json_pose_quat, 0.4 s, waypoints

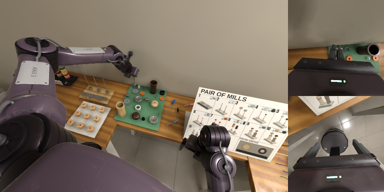R 371 -56 90, 0 0 -100, 0 -100 0, 110. L 639 466 123, 55 8 -83, 14 -99 0, 4. Base. Head 33 49. Camera 121 46 676, 54 36 -76, 55 -84 0
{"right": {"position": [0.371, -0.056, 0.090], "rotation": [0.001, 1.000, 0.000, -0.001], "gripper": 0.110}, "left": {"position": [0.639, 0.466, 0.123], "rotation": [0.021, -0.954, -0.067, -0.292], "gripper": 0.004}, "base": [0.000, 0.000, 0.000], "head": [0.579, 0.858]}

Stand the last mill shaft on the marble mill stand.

{"left": {"position": [0.633, 0.441, 0.197], "rotation": [0.028, -0.952, -0.093, -0.291], "gripper": 0.000}}
